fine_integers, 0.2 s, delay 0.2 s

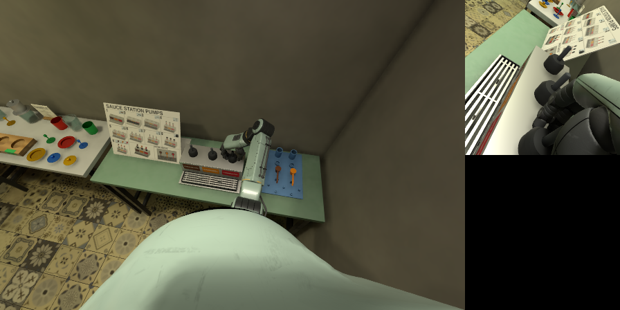R 628 -87 137, 0 0 -100, 45 89 -1, 40, tips 19 27 149, 31 85 151, 8 85 150, -13 50 71. Base. Head -8 56. Camera 101 -10 945, 55 -8 -83, -14 -99 0
62800,-8674,13707,-7246,-30539,86,3956,1854,2675,14860,3117,8537,15052,831,8546,14956,-1332,4959,7057,0,0,0,-1411,9767

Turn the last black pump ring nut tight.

62708,-8575,13707,-16379,-26844,4,2493,2149,3476,14758,3016,7943,14943,839,8257,14860,-1332,5059,6757,3,2,3,-1406,9767
